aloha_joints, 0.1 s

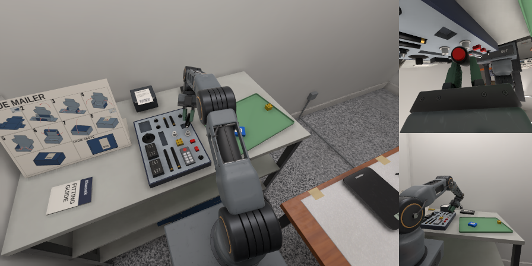R joints 8 60 54 16 106 21, 554 -18 97, -59 34 -73, -50 -87 0, 20. Torso joints 469. Base. Head -21 50. Camera 12 138 672, 60 -23 -77, -36 -93 0
[0.135, 1.049, 0.940, 0.272, 1.858, 0.365, 0.21, 0.469, 0.000, 0.000, 0.000, -0.372, 0.878]

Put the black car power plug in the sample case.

[0.003, 1.044, 0.950, 0.183, 1.880, 0.244, 0.00, 0.469, 0.000, 0.000, 0.000, -0.371, 0.877]
